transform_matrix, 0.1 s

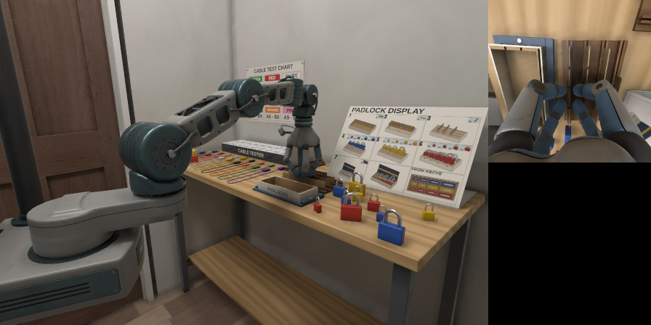R 711 233 875, 0 0 -100, 93 -38 0, 24, tips 0 -21 157, 21 0 158, 0 21 158, -21 0 158. Base. Camera 215 -580 1146, 32 92 -24, 94 -33 -4
matrix: 0.379 0.925 0.001 0.711 0.925 -0.379 0.001 0.233 0.001 0.000 -1.000 0.875; gripper: 0.024; thumb: 0.000 -0.021 0.157; index: 0.021 0.000 0.158; middle: 0.000 0.021 0.158; ring: -0.021 0.000 0.158
base: 0.000 0.000 0.000

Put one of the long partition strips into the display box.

matrix: 0.379 0.925 0.002 0.711 0.925 -0.379 0.002 0.233 0.002 0.001 -1.000 0.864; gripper: 0.023; thumb: 0.000 -0.022 0.157; index: 0.021 0.000 0.157; middle: 0.000 0.021 0.157; ring: -0.021 0.000 0.157
